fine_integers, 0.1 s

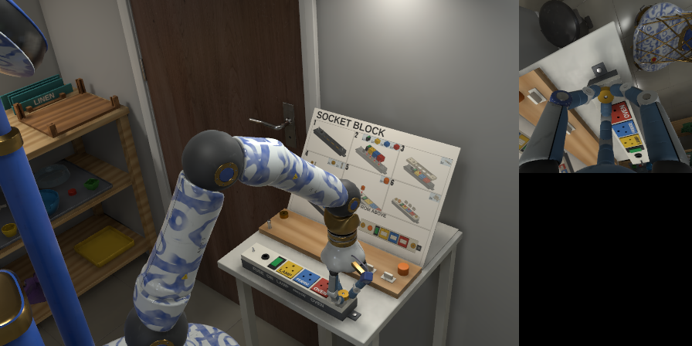R 468 -20 55, 0 0 -100, -79 62 0, 19, tips 0 -17 147, 16 7 146, -15 10 147. Base. Camera -102 -731 934, 41 75 -52, 84 -53 -10
46827,-2007,5474,13702,-28251,-12,1858,0,-1714,14654,1553,740,14625,-1456,974,14650,0,0,0

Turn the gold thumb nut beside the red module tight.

46817,-1977,5449,6058,-30810,-19,395,0,-871,14253,353,340,14025,-456,74,14050,12,20,0
